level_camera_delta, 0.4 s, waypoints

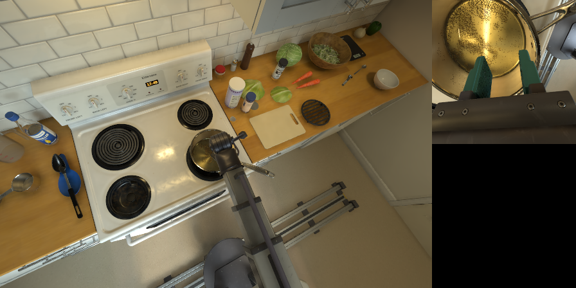R 118 782 272, 18 97 14, 69 -3 -72, 40. Base. Camera 937, 10 92 37, 99 -11 0

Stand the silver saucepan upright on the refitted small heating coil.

R509505445491532525500
